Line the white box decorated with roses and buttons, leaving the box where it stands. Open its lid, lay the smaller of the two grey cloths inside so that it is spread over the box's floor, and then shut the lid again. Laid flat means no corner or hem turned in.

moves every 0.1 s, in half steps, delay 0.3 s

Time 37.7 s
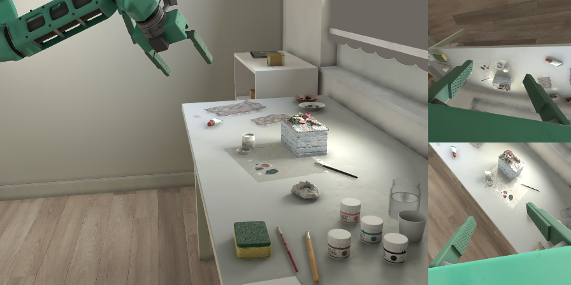C518 R484547546545574551589472463104e365529509 L446543639532591475529516594104e353534619

hold
B500500497
B500501491
B501503481
B502505471
B502506461
B503507452
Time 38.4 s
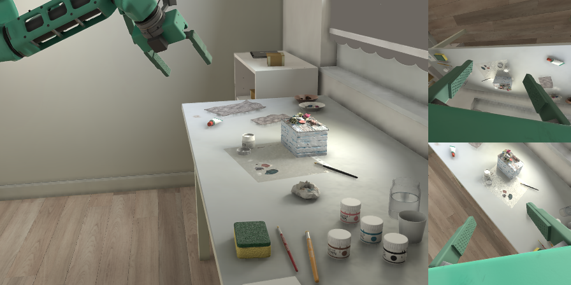C518 R483547544545574550588472462104e365529509 L448543638532591474531516594104e354534619

B503508444
B504510438
B504511431
B505511427
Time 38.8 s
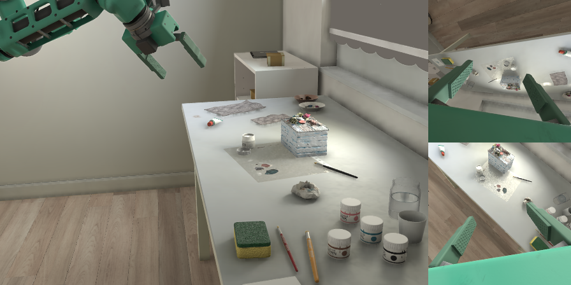C518 R480547534551574544583472451104e359529514 L456543631528591471542516589104e360534624

B505511423
B505512420
B505512418
B505512417
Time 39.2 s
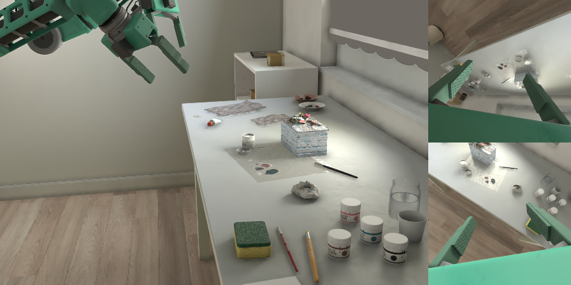C518 R474547520558574534573472437104e350529523 L468543620523591466557516580104e373534631

B505512418
B505512420
B505512424
B504511427
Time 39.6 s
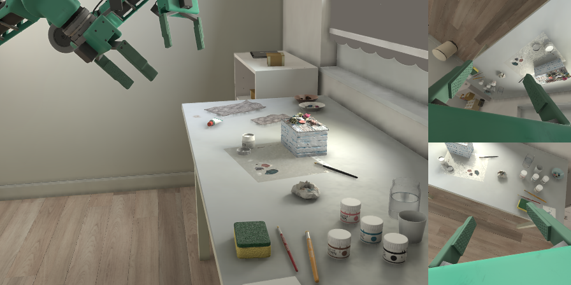C518 R459547501565574517553472420104e341529535 L480543599513591461577516562104e390534635

B504510433
B504509439
B503508447
B502506455
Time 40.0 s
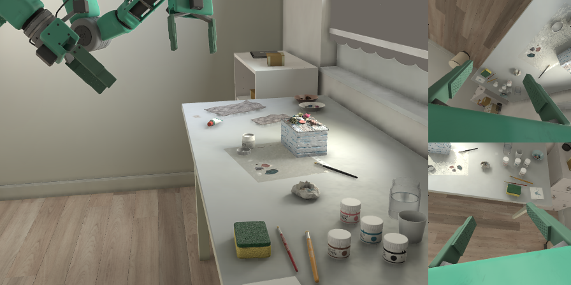C518 R444547490568574503534472410104e337529549 L486543581504591460589516544104e406534635

B502505463
B502504473
B501503483
hold
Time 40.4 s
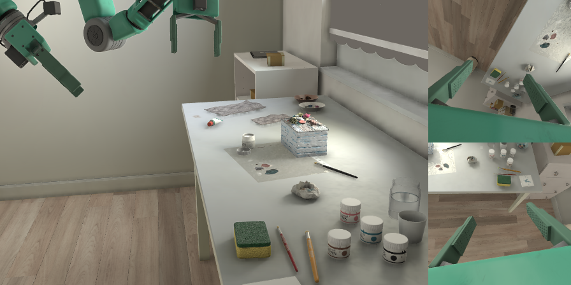C518 R432547484567574492520472406104e335529560 L488543567498591459594516530104e418534633

hold
hold
hold
hold
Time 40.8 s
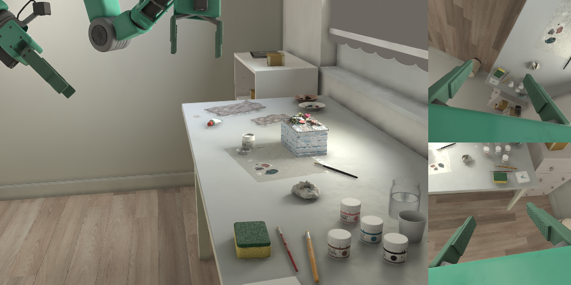C518 R429547482567574489516472405104e335529563 L488543563496591460595516525104e422534632

R500504500 L500504500
R500514500e500514500 L500514500e500514500
R500530500e500530500 L500530500e500530500
R500544500e500542500 L500544500e500542500
R500554500e498546502 L500554500e496548501
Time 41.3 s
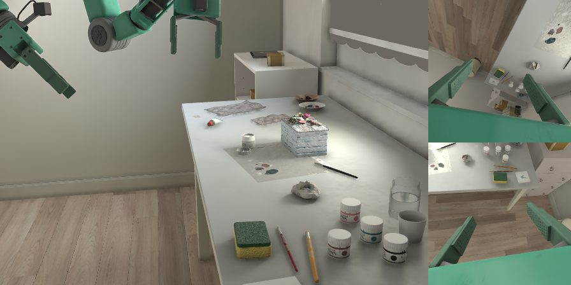C518 R429547482567574489516472405104e335529563 L488543564496591459595516526104e421534632

R500554500e500548502 L500554500e498550502
R500550500e500548500 L500550500e500550500
R500548500e500548500 L500548500e500548500
R500548500e500548500 L500548500e500548500
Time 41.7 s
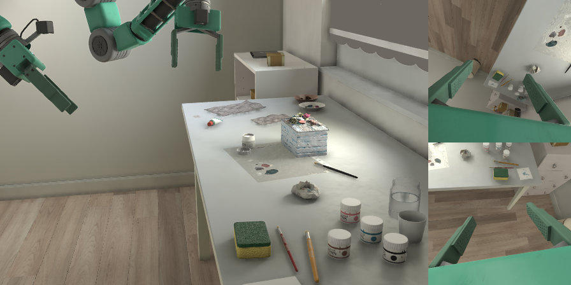C518 R429557482567574489516472405104e335536563 L488553564496591459595516526104e421541632

R500546500e500548500 L500546500e500546500
R500540500e500544498 L500540500e502544498
R500530500e502542498 L500530500e505540497
R500514500 L500514500
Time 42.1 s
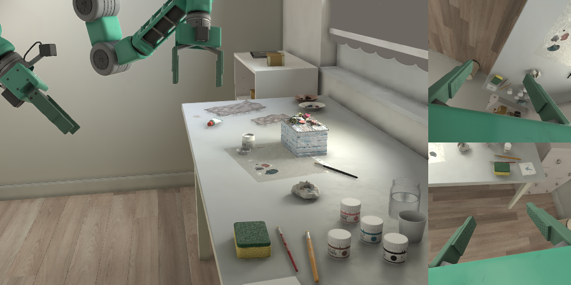C518 R429567482567574489516472405104e335546564 L488563564496591459595516526104e421551632

hold
hold
hold
hold
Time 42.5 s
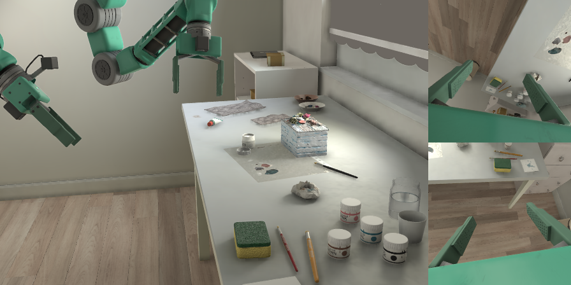C518 R429572482567574489516472405104e335554563 L488568564496591459595516526104e422559632

hold
L506502503502494502500
L510504510502484502500
L523506519503470505500
L535510529505456507500
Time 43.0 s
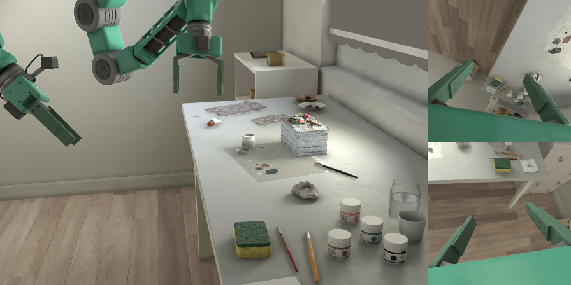C518 R429572482567574489516472405104e335553563 L488568564496591459595516526104e421559632

L549514540508438512500
L558516548510424514500
L565516553510416514500
L567516556508412514500
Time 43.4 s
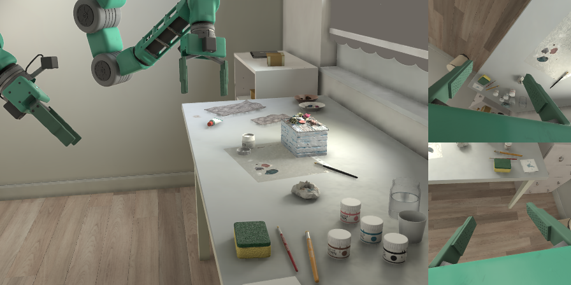C518 R429572482567574489516472405104e335553563 L493569568501592461586519548104e421560631

L567518556504412511500
L568518558502410509500
L568516558501410506500
L568516558497410504500
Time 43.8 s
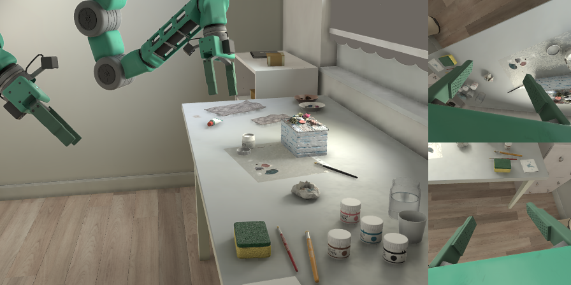C518 R429572482567574489516472405104e335553563 L506572579512595471541522588104e423562628

L567516556494410501500
L566516558492410498500
L566514558490410498500
L568514558489410496500
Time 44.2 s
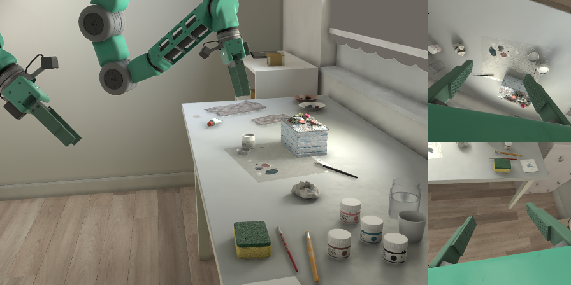C518 R429572482567574489516472405104e335553563 L520576591523595481481524595104e427565625

L569514556485410491500
L567516556484414489500
L563514555482416488500
L559512552480420486500
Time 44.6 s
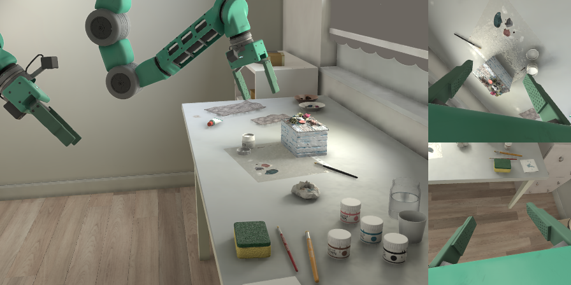C518 R429572482567574489516472405104e335553563 L534579603534594492429531563104e432568623

L552510545482430486500
L542510537486444489500
L528506526491462492500
L517502516495476495500
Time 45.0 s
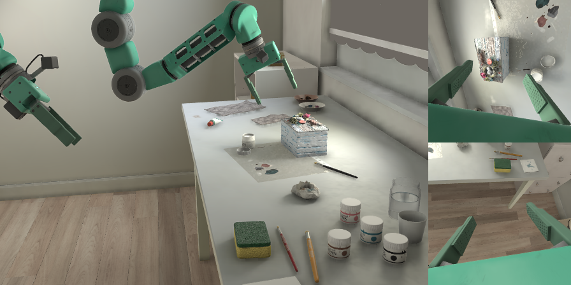C518 R429572482567574489516472405104e335553563 L546582614544590502410543510104e436570622

L507502507
hold
L500500500500500500500
hold
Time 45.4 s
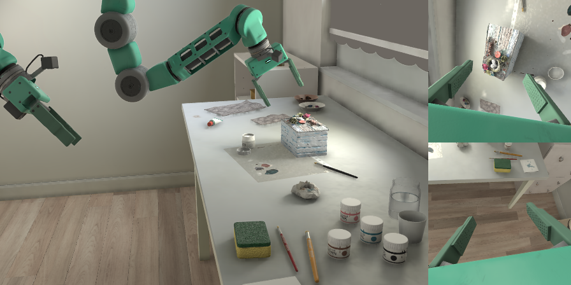C518 R429572482567574489516472405104e335553563 L552583618546588508413547485104e438570622

hold
L501506496501500494494
L502512492503500484475
L501524482506500471500
L505530476508500457460
L506538471510498447460
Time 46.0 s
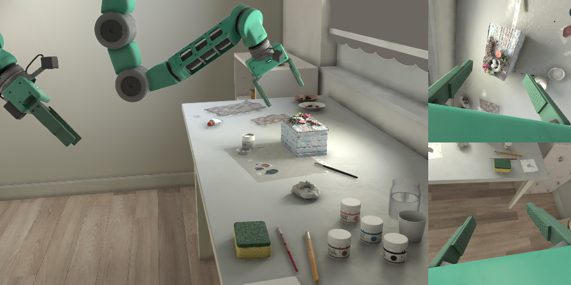C518 R429572482567574489516472405104e335553563 L552583618548588508414548485104e438570622

L506540471509498443460
L507544477509500443460
L507546485508502447460
L508548491507502452463
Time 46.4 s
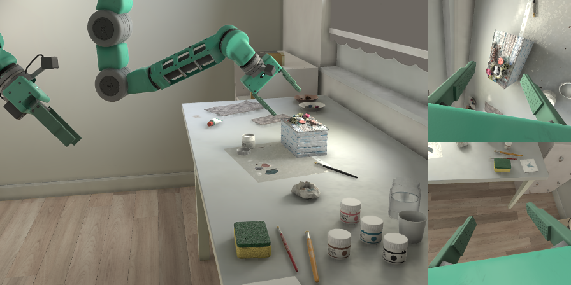C518 R429572482567574489516472405104e335553563 L553589614569571514430570488087e421570626

L507546493508502461468
R500500500 L505538497506500471500
L504526499502500480500
L502514500500502488500
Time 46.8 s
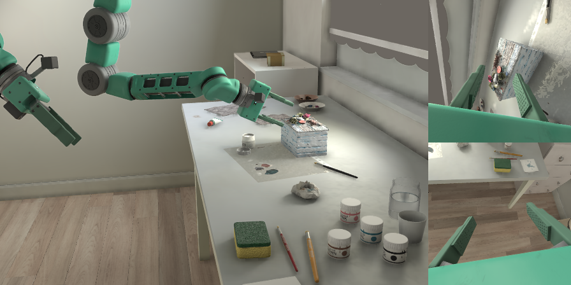C518 R429572482567574489516472405104e335553563 L554598611590541517460591492051e409566633

hold
hold
hold
L507504497504502501489
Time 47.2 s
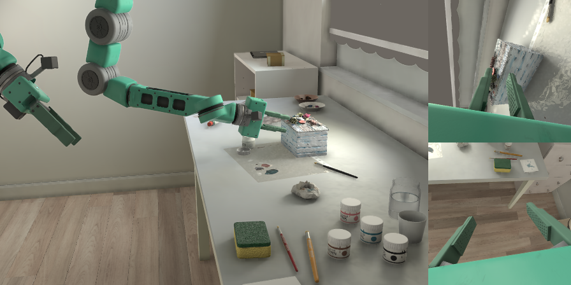C518 R429572482567574489516472405104e335553563 L555604610595527518474596495028e409566633

L513508494506506501500
L518514491508510502500
L518514491508512502500
L517510495506510501500
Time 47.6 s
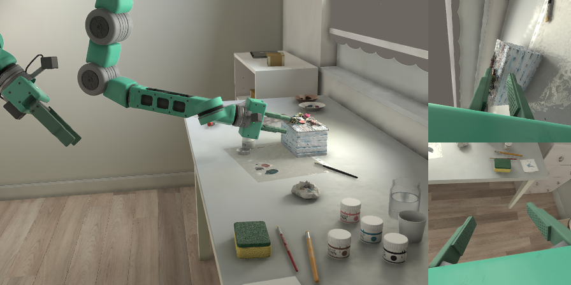C518 R429572482567574489516472405104e335553563 L556605610595526516475597497028e409567633

L515502499
L510496500502502500500
L506492501
L504488503
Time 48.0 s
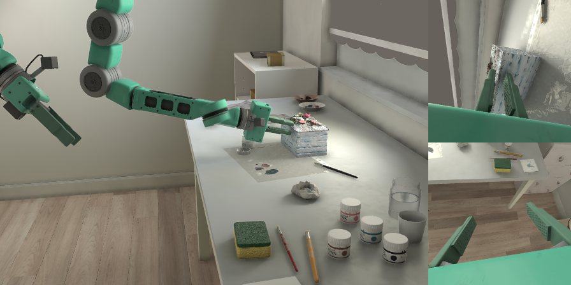C518 R429572482567574489516472405104e335553563 L560607609596526511474596503017e411568631

L504484501
L504482501500498500500
L504482501500496500500
L504486503502490500500
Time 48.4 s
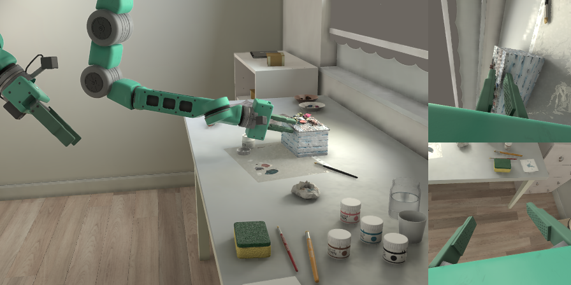C518 R429572482567574489516472405104e335553563 L561605609596526511474596504017e412568630

L505490505506482501500
L507494505508472502500
L507494505510466502500
L505492505510464502500
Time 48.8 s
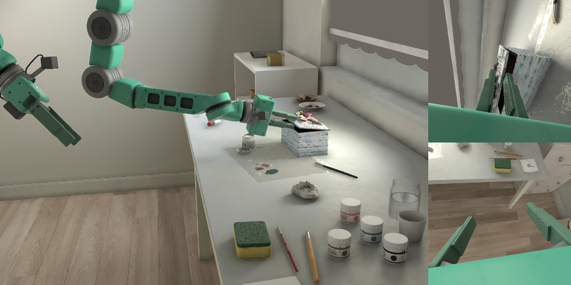C518 R429572482567574489516472405104e335553563 L561602609595526516473596504017e413568631

L503494507510462502500
L503496507510462502500
L503494507508466502500
L501494504506472501500
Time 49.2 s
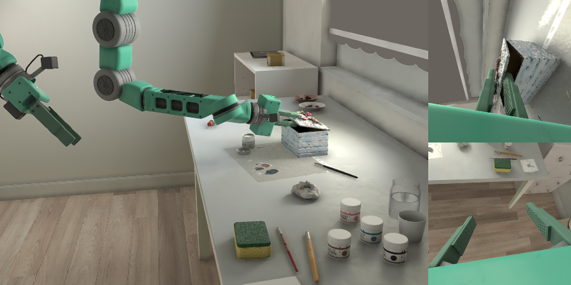C518 R429572482567574489516472405104e335553563 L563600610589525539471596504017e422570630

L499498504504480501500
L500500502498490498500
L500498502491496494500
L500498502481498490500
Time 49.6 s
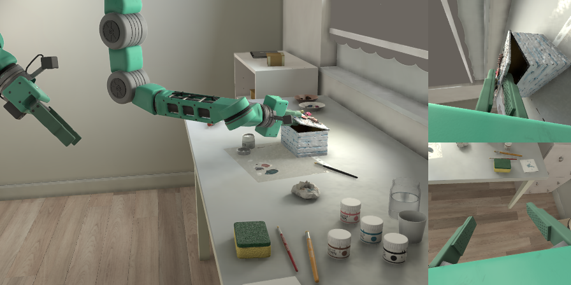C518 R429572482567574489516472405104e335553563 L563599611578523558470595502017e433572625

L502498502474502487500
L504498501477516492500
L504500499484530499500
L504500499489536502500
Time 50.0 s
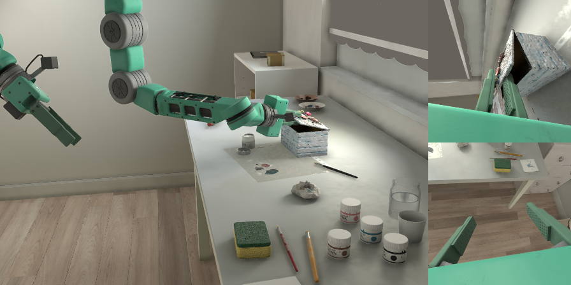C518 R429572482567574489516472405104e335553563 L563599612577524559473596496017e434572624

L507500497489538502500
L507498495493538503500
L505496495497536504483
L503496494501528504500
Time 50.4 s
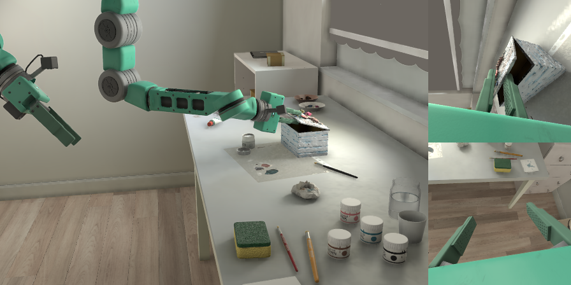C518 R429572482567574489516472405104e335553563 L564599612587529540474596487017e426571628

L503496496503518505500
L502500498503508505500
L502502498501504506500
L502504500499500506500
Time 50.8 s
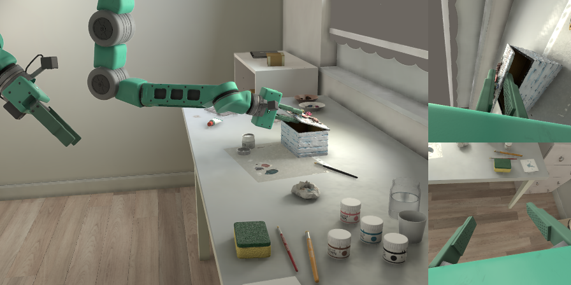C518 R429572482567574489516472405104e335553563 L565599611593532519468595492016e417569629

L502502500499500506500
hold
hold
hold
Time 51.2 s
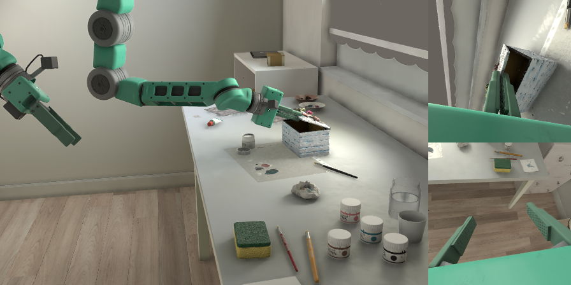C518 R429572482567574489516472405104e335553563 L565599611592536517465593493004e417569629

L502496502499500506500
L504494503497500514500
L510486502496498522500
L512484502494498529500
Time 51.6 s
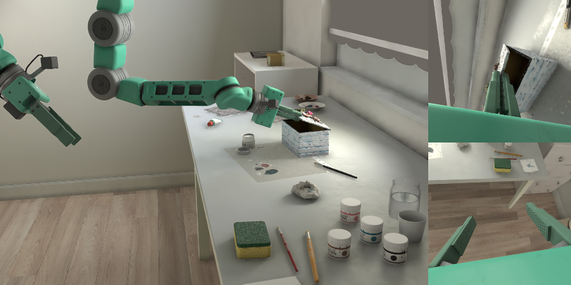C518 R429572482567574489516472405104e335553563 L565599611591538517463593493003e417569628

L512480502493500535500
L514480503493502537500
L514482501493502537500
L516484501493500537500
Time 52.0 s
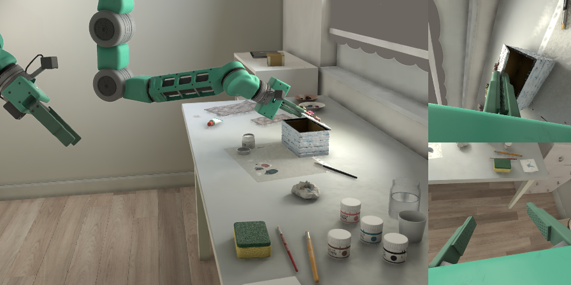C518 R429572482567574489516472405104e335553563 L567597611583553516448585489003e422570626

L516484503495500538500
L518486503495500538500
L518488503493500537500
L518488503493500537500
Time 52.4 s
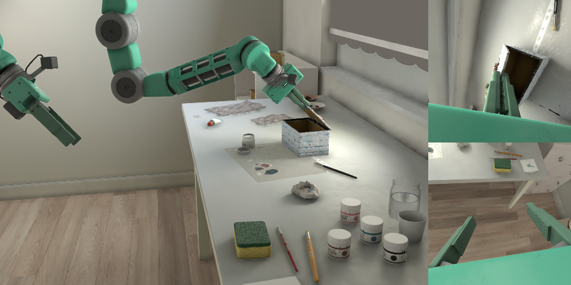C518 R429572482567574489516472405104e335553563 L570593612566574512428568485003e436571622

L518490503493500537500
L520492504493500537500
L520494504493500537500e596466496
L520496504493500537500e594462498
